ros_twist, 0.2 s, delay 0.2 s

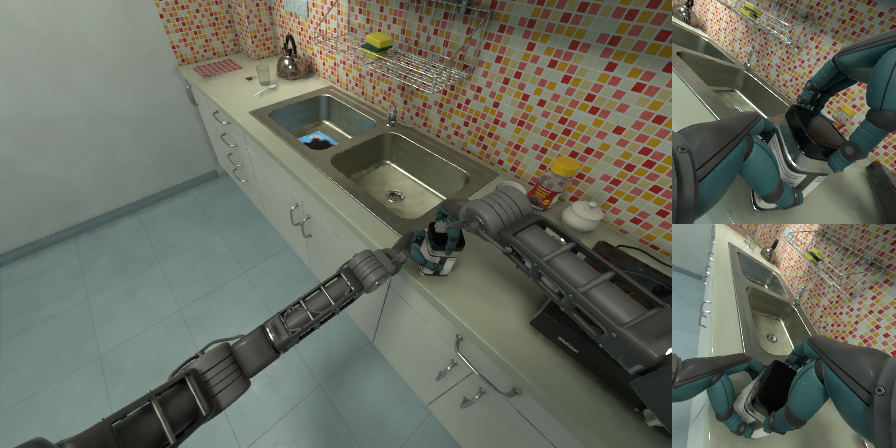R 725 2 128, 7 -3 -100, 90 43 5, 75, tips 15 2 125, 21 92 126, 4 92 125, -13 90 121. L 723 4 53, 39 -82 -42, -90 -43 0, 69, tips 15 -5 124, 21 -89 126, 4 -89 125, -13 -89 121. Camera 230 36 639, 59 31 -75, 46 -89 0

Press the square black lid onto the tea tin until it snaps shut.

right_twist: {linear: {x: -0.002, y: 0.000, z: -0.020}, angular: {x: 0.06, y: 0.18, z: 0.01}}
right_gripper: {position: 0.060}
right_thumb: {thumb_x: 0.000, thumb_y: 0.000, thumb_z: 0.000}
right_index: {index_x: 0.000, index_y: 0.000, index_z: 0.000}
right_middle: {middle_x: 0.000, middle_y: 0.000, middle_z: 0.000}
right_ring: {ring_x: 0.000, ring_y: 0.000, ring_z: 0.000}
left_twist: {linear: {x: 0.000, y: 0.000, z: 0.000}, angular: {x: 0.00, y: 0.00, z: 0.00}}
left_gripper: {position: 0.054}
left_thumb: {thumb_x: -0.002, thumb_y: -0.010, thumb_z: -0.004}
left_index: {index_x: 0.000, index_y: 0.000, index_z: 0.000}
left_middle: {middle_x: 0.000, middle_y: 0.000, middle_z: 0.000}
left_ring: {ring_x: 0.000, ring_y: 0.000, ring_z: 0.000}
